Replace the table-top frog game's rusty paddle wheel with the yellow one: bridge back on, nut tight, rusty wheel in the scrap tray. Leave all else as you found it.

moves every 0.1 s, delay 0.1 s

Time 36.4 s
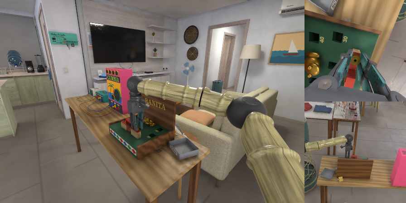C517 R482584424500600500427500432024e585543363

hold
hold
R500499499500500500500
hold
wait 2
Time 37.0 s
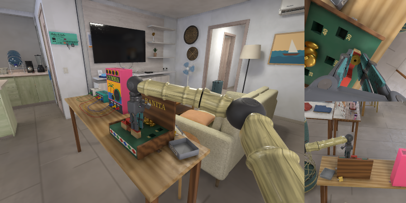C517 R482584424500600500437501422024e585544364

R500499500500500500500
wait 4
R500498500500503500510
R500496500500506500500
R500497499500517500500
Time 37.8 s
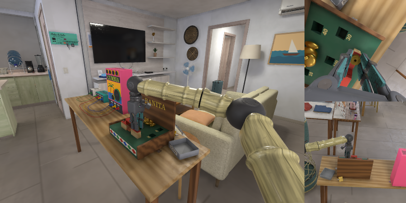C517 R482584424500600500436501423030e585544364

R499500499500529500500
R499501500500540500500
R499500500500548500500
R499499499500552500500
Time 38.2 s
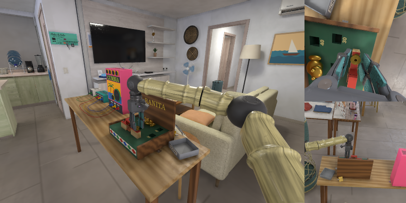C517 R482584424500600500411500454034e584541363

R500499499500553500500
R500500500500552500500
R500500500500553499500
R499500499500553499500
